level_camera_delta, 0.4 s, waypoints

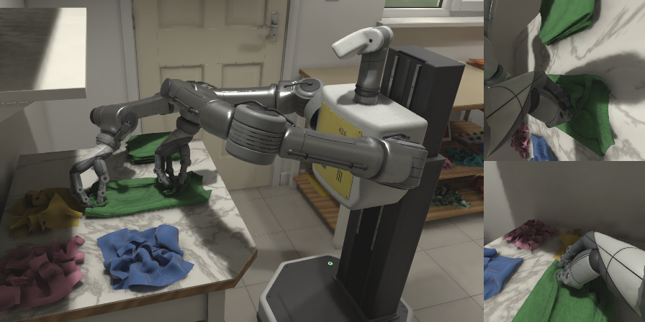R -345 628 888, 26 81 -53, -90 1 -44, 8, tips 17 39 134, 25 62 136, 6 63 135, -11 63 131. L -149 621 984, 13 84 -53, 86 -36 -36, 7, tips 17 -39 134, 25 -62 135, 6 -63 135, -11 -63 131. Base. Camera 1457, 2 49 87, 100 -5 0

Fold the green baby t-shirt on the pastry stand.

R500501509515500504509t500495500i500506500m500506500r499510500 L496502511513500505510t499506500i500494500m500494500r500494500 B500500500
